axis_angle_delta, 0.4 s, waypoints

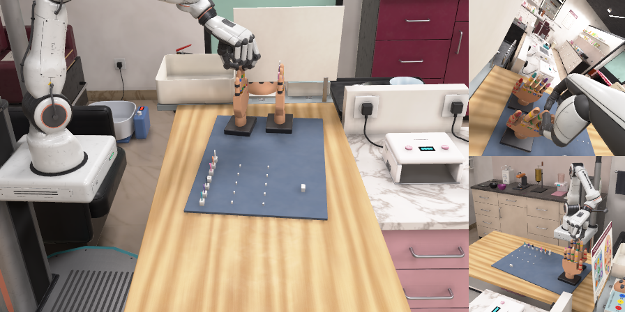R 603 290 213, 11 -3 -99, 95 -29 12, 0, tips 23 51 154, 27 77 157, 9 64 89, -14 60 80, -31 59 72. Base. Camera 714 -1308 823, -8 86 -50, 100 8 -2

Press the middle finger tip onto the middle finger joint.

position: 0.0 0.0 0.2; rotation: 0.68 -0.73 -0.03 0.1; thumb: 0.2 1.1 -0.4; index: 0.1 -1.1 -0.6; middle: 0.0 0.0 0.0; ring: 0.0 0.0 0.0; little: 0.1 0.0 0.1
base: 0.0 0.0 0.0
